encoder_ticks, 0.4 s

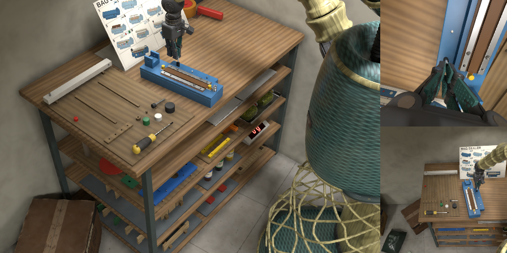R joints 148 18 -19 110 -7 -34 20, 640 -499 93, 0 0 -100, 64 77 1, 5. Torso joints 581. Base. Camera 601 1131 1276, -1 -71 -70, -100 1 0
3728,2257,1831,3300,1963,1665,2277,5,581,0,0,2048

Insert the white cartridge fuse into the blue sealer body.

3724,2258,1832,3300,1963,1668,2276,2,581,0,0,2048
